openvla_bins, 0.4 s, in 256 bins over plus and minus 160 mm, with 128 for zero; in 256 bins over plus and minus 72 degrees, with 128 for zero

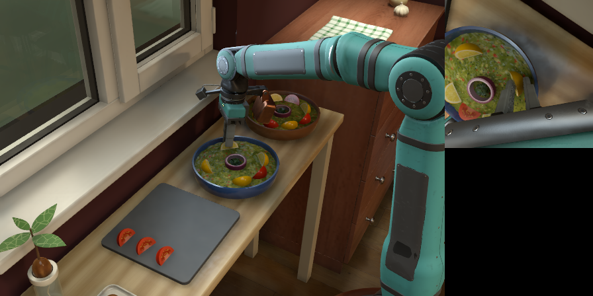R 16 -22 1428, -9 88 47, -22 -48 85, 18. Camera 885, 0 -80 -60

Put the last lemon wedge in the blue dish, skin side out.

128 129 127 128 128 128 76
